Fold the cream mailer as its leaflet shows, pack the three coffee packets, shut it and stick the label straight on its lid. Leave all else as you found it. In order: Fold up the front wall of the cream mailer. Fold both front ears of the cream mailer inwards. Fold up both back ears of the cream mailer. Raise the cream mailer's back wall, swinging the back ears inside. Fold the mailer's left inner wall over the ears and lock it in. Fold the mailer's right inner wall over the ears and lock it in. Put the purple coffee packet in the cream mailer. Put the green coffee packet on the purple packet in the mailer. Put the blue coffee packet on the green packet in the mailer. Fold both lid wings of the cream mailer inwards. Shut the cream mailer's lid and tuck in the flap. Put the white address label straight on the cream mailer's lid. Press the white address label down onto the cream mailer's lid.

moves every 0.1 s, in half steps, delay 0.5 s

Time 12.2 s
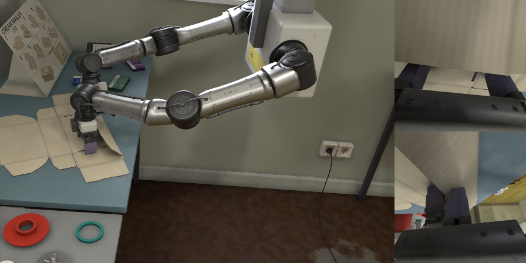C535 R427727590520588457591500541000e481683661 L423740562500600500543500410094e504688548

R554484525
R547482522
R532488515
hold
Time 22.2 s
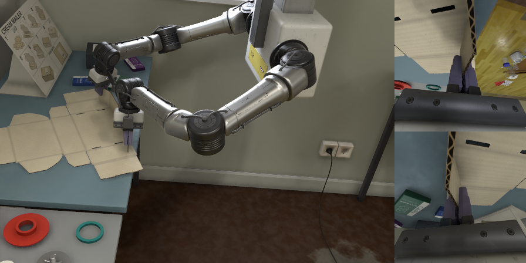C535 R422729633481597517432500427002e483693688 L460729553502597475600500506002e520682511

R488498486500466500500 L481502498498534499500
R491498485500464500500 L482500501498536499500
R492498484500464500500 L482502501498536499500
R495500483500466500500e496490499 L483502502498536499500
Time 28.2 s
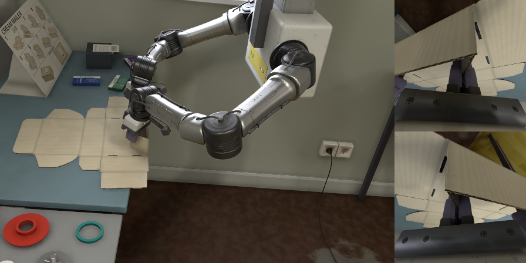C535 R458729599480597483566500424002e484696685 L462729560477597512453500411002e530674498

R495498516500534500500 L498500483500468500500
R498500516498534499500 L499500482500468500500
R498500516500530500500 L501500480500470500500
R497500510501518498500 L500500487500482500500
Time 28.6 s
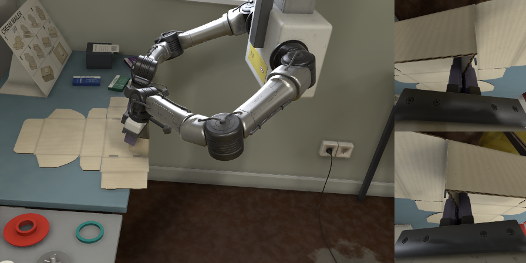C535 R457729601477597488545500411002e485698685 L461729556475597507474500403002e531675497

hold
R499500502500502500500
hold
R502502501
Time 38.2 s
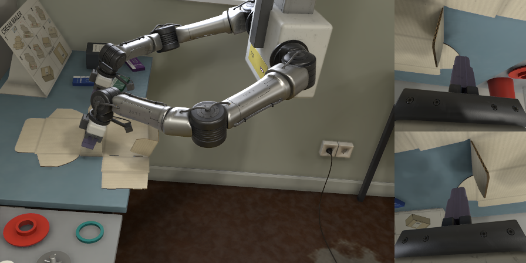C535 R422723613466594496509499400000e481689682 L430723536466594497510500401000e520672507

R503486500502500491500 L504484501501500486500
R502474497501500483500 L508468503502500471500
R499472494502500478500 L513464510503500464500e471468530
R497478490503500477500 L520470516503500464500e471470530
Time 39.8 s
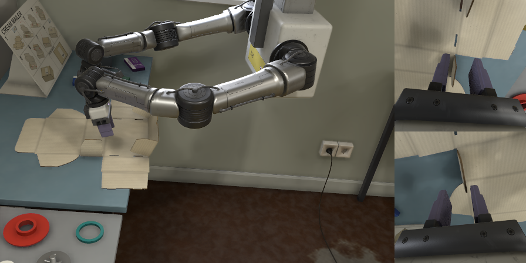C535 R421719605503600500509500400034e480677660 L445714548527596503510500400034e510666519

R500554500
R500542500
R499524502
R499508502 L499500502
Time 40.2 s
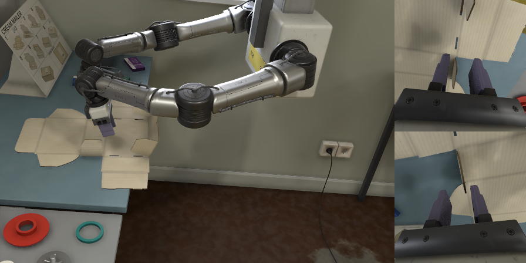C535 R421720604503600500509500400034e480677659 L446714548529596503510500400034e510666520

hold
R500500500500500500496
hold
hold
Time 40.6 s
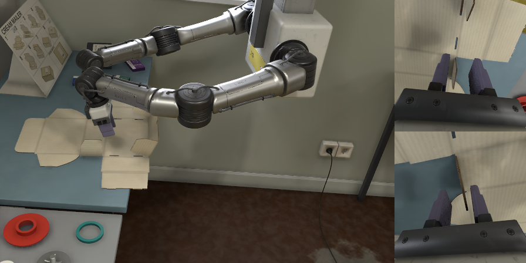C535 R421730605503600500509500400034e482681657 L446714548529596503510500400034e510666520

hold
R500500500500500500496
hold
R500500500500500500496
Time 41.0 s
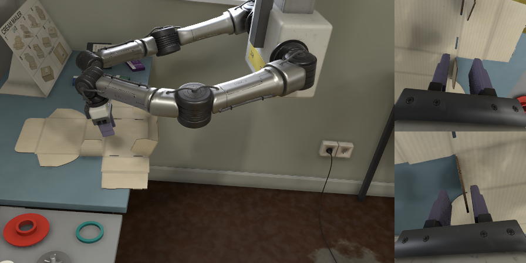C535 R421730605503600500509500400034e482681657 L446714548529596503510500400034e510666520

hold
R500500500500500500496
hold
R500500500500500500496
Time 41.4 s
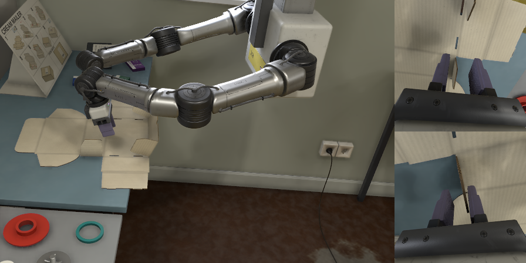C535 R421730605503600500509500400026e482681657 L446714548529596503510500400034e510666520

hold
R500500500500500500496
hold
R500500500500500500497
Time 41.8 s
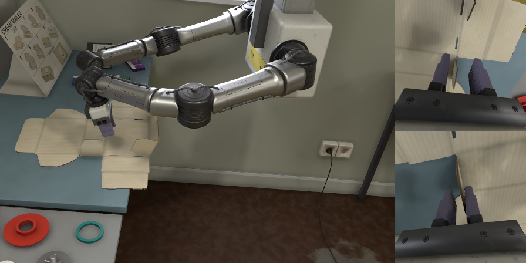C535 R421730605503600500509500400018e482681657 L446714548529596503510500400034e510666520

hold
R500500500500500500497
hold
R500498500500500503500 L500502500
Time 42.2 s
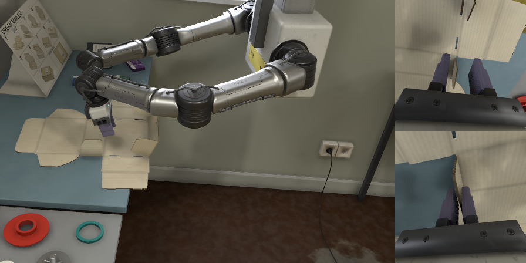C535 R421730605503600500509500400010e482681657 L446714548529596503510500400034e510666520

R510494497502500517500 L500508500
R518488497504500531500 L500516500
R527488498504500537506 L502522501498498499500
R528488500504500537500e498520557 L502524501
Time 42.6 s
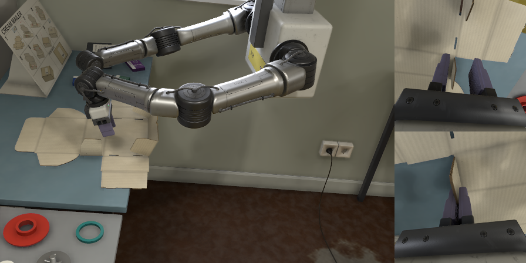C535 R421730605503600500509500400002e482681657 L446714548529596503510500400034e510666520

R528490500503502538500e497514549 L500522500
R527492498503502538500 L500520500
R528494500503502538500 L502518501
R528494500503502538500 L502516501
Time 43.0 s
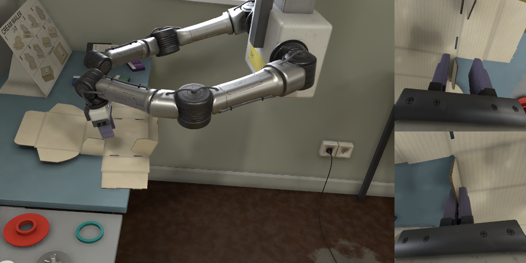C535 R424728604488599502509504400002e481685664 L445716548529596503510500400034e510667520

R527498501502502540500 L500514500
R527498501499502540500 L500512500
R526500503497500539500 L500510500
R523502503497500536500 L502508501
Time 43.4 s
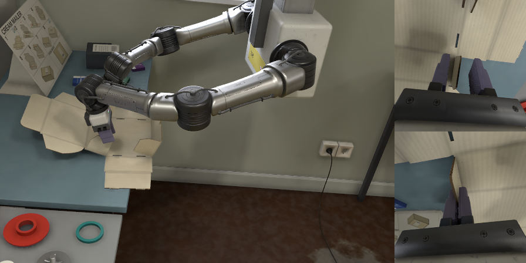C535 R430725604462592505506508401002e481689675 L445721548529596503511500401034e509669521

R513502503498500522500
L500502500
hold
L500500500500500500496
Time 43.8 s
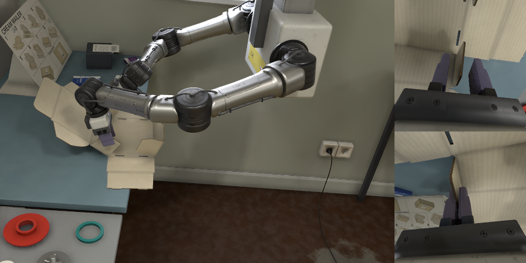C535 R436724604437578506502509400002e482692680 L445724548529596503510500401034e509671522

hold
hold
hold
L500500500500500500496
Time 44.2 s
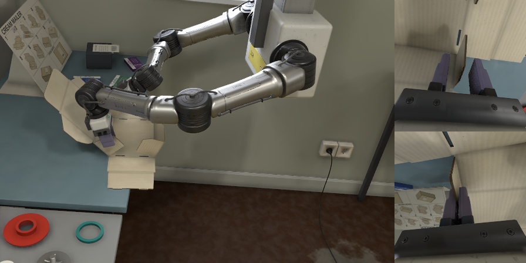C535 R438724605428569505501508400002e483694683 L445725548529596503510500401034e509672522

hold
L500500500500500500496
hold
L500500500500500500496
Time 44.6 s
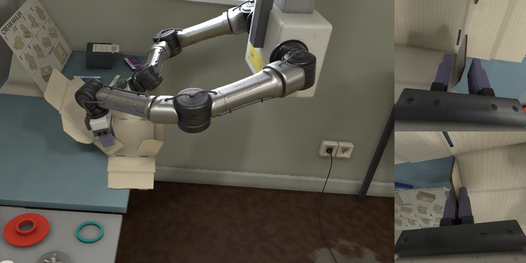C535 R438724605428569505501508400002e483694683 L445725548529596503510500401030e509672522

hold
L502500501500500500496
hold
L501500498500500500496
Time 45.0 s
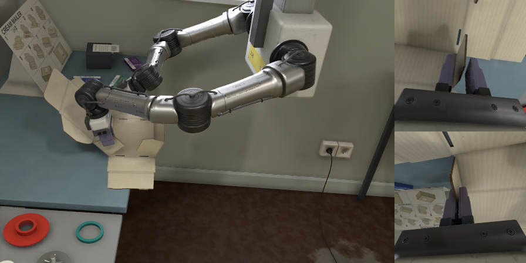C535 R438724605428569505501508400002e483694683 L445725548529596503511500401022e509672522

hold
L500500500500500500497
hold
L501500498500500500497
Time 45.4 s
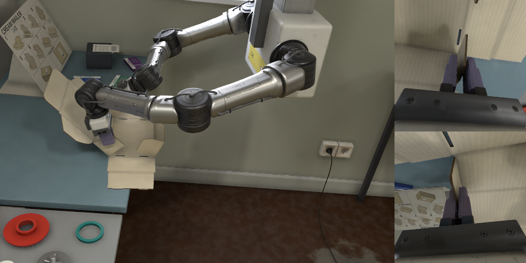C535 R438724605428569505501508400002e483694683 L445725548529596503510500401014e509672522

hold
R498504503502500501514
hold
hold
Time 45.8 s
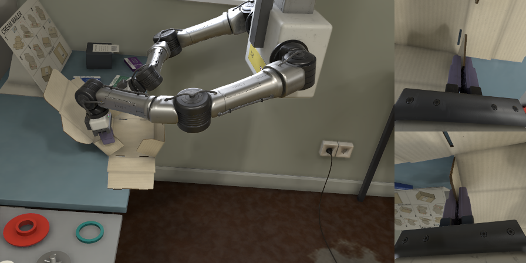C535 R439724605428569505501508400002e483694683 L445725548529596503510500401004e509672522

L500500497498500499506
hold
hold
hold
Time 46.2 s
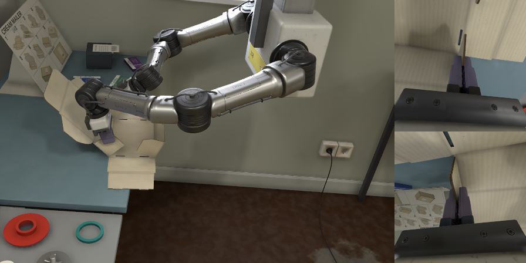C535 R439724604428569504502507400002e483694683 L445725548529596503510500400002e509672522

hold
R500500500501500498534 L502502501499500504500
R505496507500500490500 L502504504498500516500
R513492513498498480500e495490516 L503508505498500529500e525496456
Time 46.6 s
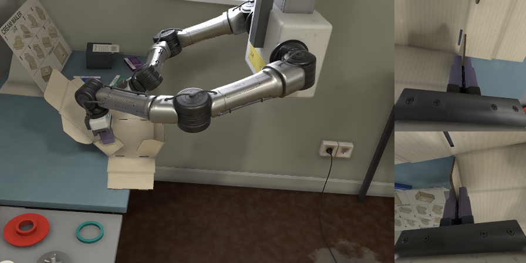C535 R439724605428569504501507400006e483694683 L445725548529596503510500400002e509672522

R526500513497498475500 L505510504497500536500
R534508509498498473500 L504510501497500539500
R540514504498496473500 L504514501497500539500
R542514502497496475500 L506514502497500539500
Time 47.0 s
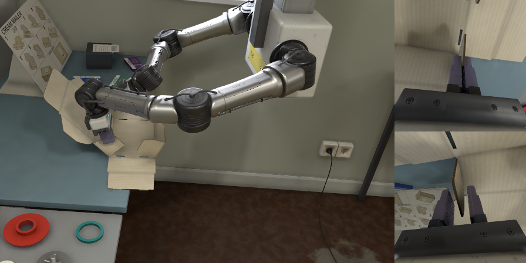C535 R439724605429570505501508400030e483695683 L445724548528596502510499401002e509672522

R542516505497496475500 L510516503497500539500
R541514507498498473500 L514518501497500536500
R540514504498498473500 L514520501497500533500
R540514501497498475500 L514518501498500529500
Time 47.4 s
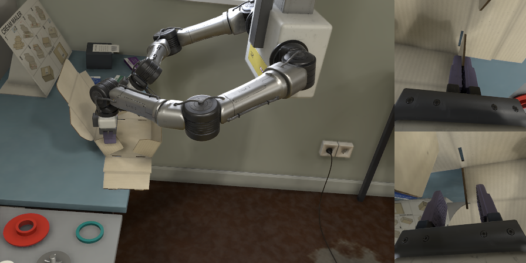C535 R444725607443582502504506400050e483694686 L446725549503600499510499401002e516671512

R535512505499498479500e505506507 L513518503498500522500
R527508504498498483500 L509514502499500514500
R514504501 L506512502
R504502501500500497500 L503510502500502500500
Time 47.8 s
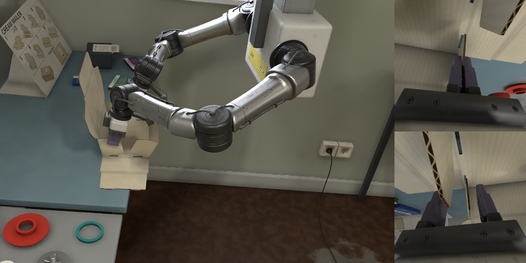C535 R453728608460592499508503400050e485697688 L448727549475597497511499401002e524673503

hold
hold
hold
hold
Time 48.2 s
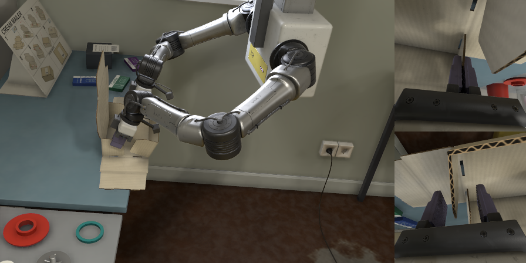C535 R460730609473596497510500400050e486699689 L450729549460591495511500401002e530675498

R503502502
hold
hold
hold
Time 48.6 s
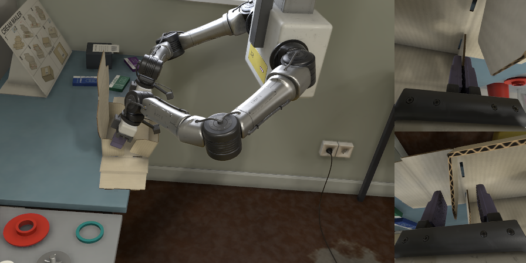C535 R460730608474596497510500400050e486700689 L450729549460591496510500401002e530676498

R506512499501502498500
R508522496501504498500
R498522496500504500500
R483516499
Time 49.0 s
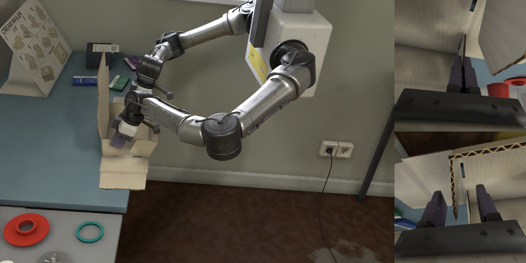C535 R460730609474596497510500400050e486700689 L450729549460591496510500401002e530676498

R476514501
R476516501
R482516501
R486512502
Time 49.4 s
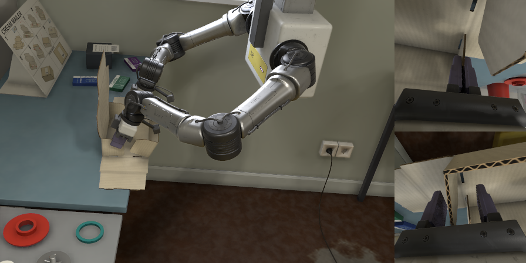C535 R461733608475597498508500400050e487701688 L450729549459591496510500401002e530676498

R492510501
R496508502
hold
R502504501
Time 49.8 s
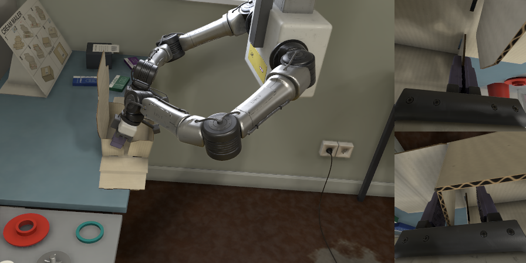C535 R456735607475597498507500400050e487701687 L450729549460591496510500401002e530676498

R503504500502500501496
hold
hold
hold
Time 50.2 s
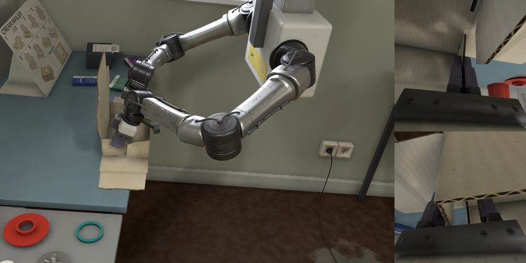C535 R453736608475597498507500400050e487701687 L450729549460591496510500401002e530676498

hold
R502504501500500500496
hold
R503502502499500502496
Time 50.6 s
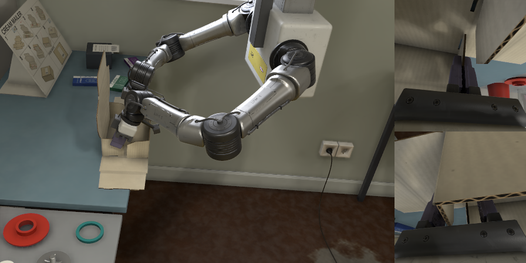C535 R453736607475597499507501400050e487701686 L450729549459591496510500400002e530676498

hold
R502504501500500500496
R503504500
R503502500500500500496
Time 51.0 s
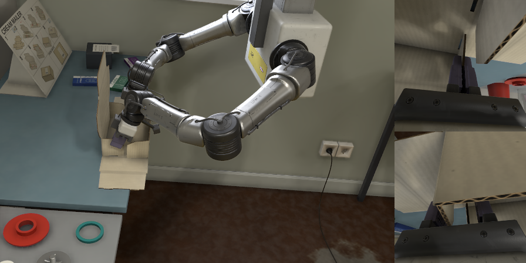C535 R453736607475597499507501400042e487701686 L450729549459591496510500400002e530676498

hold
R502502501502500501496
hold
R503504500499500502496
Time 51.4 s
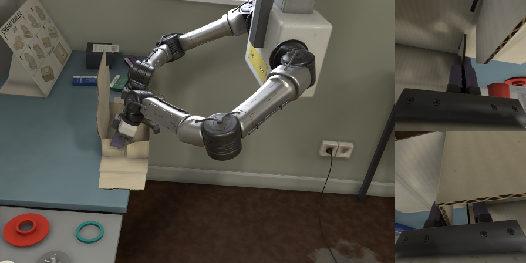C535 R453736608475597498507500400034e487701687 L450729549459591496510500400002e530676498

hold
R503504502500500500496
hold
R503504502500500500496
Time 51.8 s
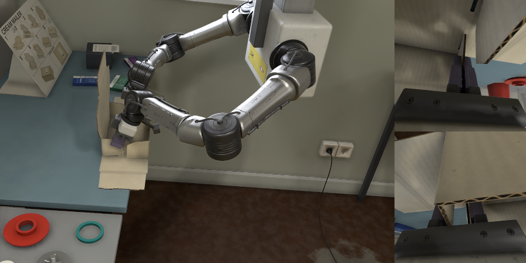C535 R453736608475597499507501400026e487701686 L450729549459591496510500400002e530676498

hold
R502504501502500501496
hold
R504504501499498502497
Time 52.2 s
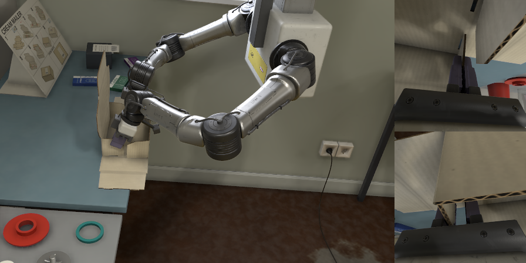C535 R453736607475597498507500400018e487701686 L450729549459591496510500400002e530676498

hold
R503506502500500500497
hold
hold
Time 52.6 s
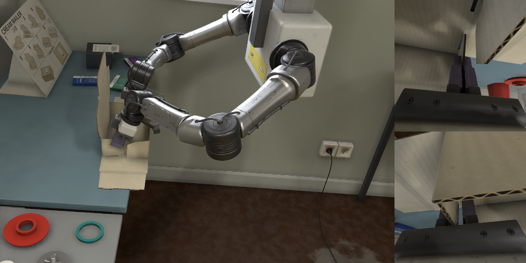C535 R453736607475597499507501400010e487701686 L450729549459591496510500400002e530676498

hold
hold
R502504504500498500506 L502502501500500500500
hold
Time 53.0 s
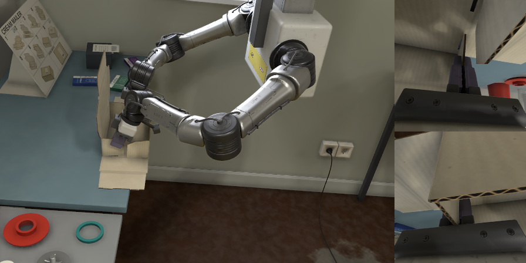C535 R453736607475597498507500400003e487701686 L450729549460591496510500400002e530676498

hold
hold
L500500500
hold
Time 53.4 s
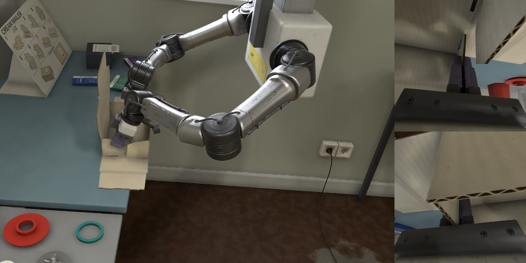C535 R453736607475597498507500400003e487701686 L450729549460591496510500400002e530676498

hold
hold
hold
L500500500500500500512
